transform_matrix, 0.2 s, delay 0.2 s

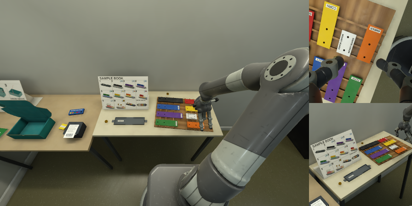R 543 -165 170, 15 -10 -98, -97 -20 -13, 63, tips 0 -45 176, 30 125 157, 0 42 178, -30 125 157. Base. Camera 17 157 901, 65 0 -76, 1 -100 0
matrix: 0.180 -0.973 0.147 0.543 -0.976 -0.195 -0.100 -0.165 0.126 -0.125 -0.984 0.170; gripper: 0.063; thumb: 0.000 -0.045 0.176; index: 0.030 0.125 0.157; middle: 0.000 0.042 0.178; ring: -0.030 0.125 0.157
base: 0.000 0.000 0.000

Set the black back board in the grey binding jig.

matrix: 0.020 -0.999 0.045 0.531 -0.999 -0.022 -0.046 -0.145 0.047 -0.044 -0.998 0.179; index: 0.030 0.125 0.156; ring: -0.030 0.125 0.156
